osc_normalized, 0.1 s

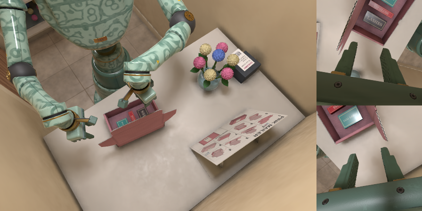R 554 -125 273, 4 22 -97, 99 -11 2, 40. L 518 98 337, -1 0 -100, -92 -39 1, 40. Base. Camera 854 64 1148, -34 9 -94, 30 96 -1

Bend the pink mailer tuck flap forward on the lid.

[0.055, 0.023, -0.017, 0.008, 0.018, 0.095, 0.28, 0.071, 0.008, -0.008, 0.003, 0.009, -0.096, 0.27, 0.000, 0.000, 0.000]
